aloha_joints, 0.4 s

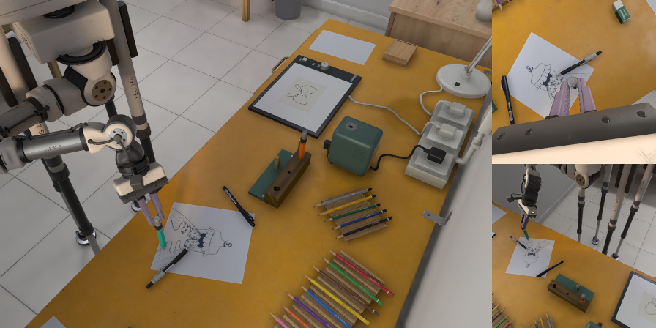R joints 82 92 -79 143 74 -84 -112, 629 -62 992, 47 -5 -88, -11 -99 0, 16. Torso joints 649. Base. Camera 1197 -262 1825, -50 43 -75, 64 77 1
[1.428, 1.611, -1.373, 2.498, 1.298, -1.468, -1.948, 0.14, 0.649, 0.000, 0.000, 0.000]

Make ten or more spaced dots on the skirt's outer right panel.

[1.398, 1.614, -1.375, 2.504, 1.293, -1.479, -1.913, 0.05, 0.649, 0.000, 0.000, 0.000]
